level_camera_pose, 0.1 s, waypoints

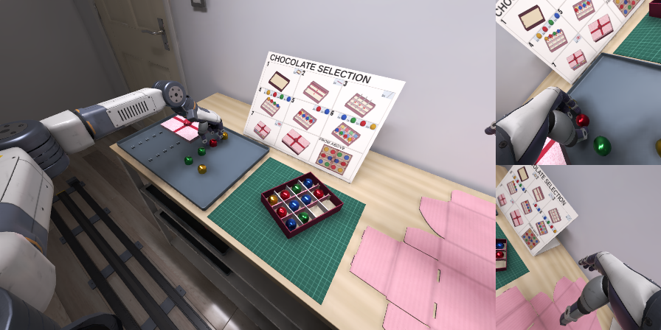R 420 206 245, 0 100 0, 27 0 96, 96, tips 15 -12 123, 21 106 124, 4 106 125, -13 107 122, -28 104 102. L -126 451 590, -1 100 -1, -82 -1 -57, 18, tips 15 -24 124, 15 -70 126, 6 -44 74, -10 -40 66, -22 -39 60. Base. Head 15 44. Camera 478, 0 70 72, 100 0 0
R605552311500600500527500596096t500500500i500500500m500500500r500500500l500500500 L469613397499600499418499443018t500500500i500500500m500500500r500500500l500500500 B500500500 E500500

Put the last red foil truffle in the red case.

L469613398500600500418500443011t500495500i500506500l500500499 E501500
